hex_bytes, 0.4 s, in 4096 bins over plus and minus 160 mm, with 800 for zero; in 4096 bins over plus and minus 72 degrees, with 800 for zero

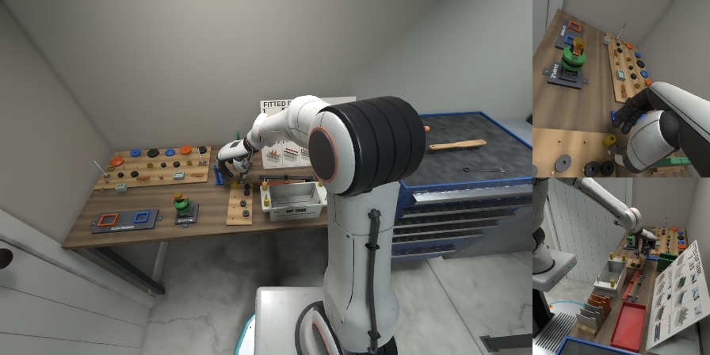R -128 632 559, 0 100 -1, -91 0 42, 31, tips 21 41 176, 34 93 178, 9 92 178, -14 57 94, -30 56 85. Base. Camera 710, 0 75 66, 100 0 0

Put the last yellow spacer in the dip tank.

80981488D800800800C5D800800800800800800800800800800800800800800800800800800
